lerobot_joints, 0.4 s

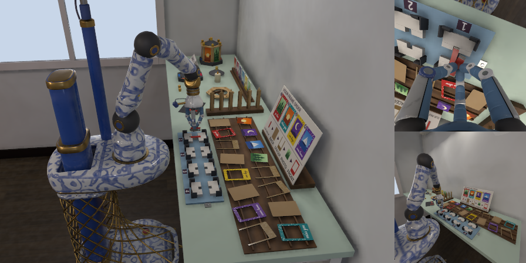R joints 29 17 66 126 -29 56 -23, 350 142 69, 3 -19 -98, 21 96 -18, 3, tips 0 -15 146, 7 3 146, -5 3 147. Torso joints 484. Base. Camera 208 -1267 895, 9 85 -52, 99 -11 0
{"j1.pos": 28.9, "j2.pos": 16.9, "j3.pos": 66.2, "j4.pos": 126.2, "j5.pos": -29.4, "j6.pos": 56.1, "j7.pos": -22.6, "grip.pos": 2, "thumb_x.pos": 0.0, "thumb_y.pos": -14.7, "thumb_z.pos": 146.0, "index_x.pos": 6.9, "index_y.pos": 2.9, "index_z.pos": 146.4, "middle_x.pos": -5.1, "middle_y.pos": 2.6, "middle_z.pos": 146.6, "t1.pos": 483.5, "forward.pos": 0.0, "left.pos": 0.0, "turn_left.pos": 0.0}

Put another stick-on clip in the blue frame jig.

{"j1.pos": 48.3, "j2.pos": 4.3, "j3.pos": 66.8, "j4.pos": 135.8, "j5.pos": -26.8, "j6.pos": 46.7, "j7.pos": -49.7, "grip.pos": 0, "thumb_x.pos": 0.0, "thumb_y.pos": -11.1, "thumb_z.pos": 144.2, "index_x.pos": -0.5, "index_y.pos": -0.1, "index_z.pos": 142.4, "middle_x.pos": 1.8, "middle_y.pos": -0.7, "middle_z.pos": 142.4, "t1.pos": 483.5, "forward.pos": 0.0, "left.pos": -0.2, "turn_left.pos": 0.0}
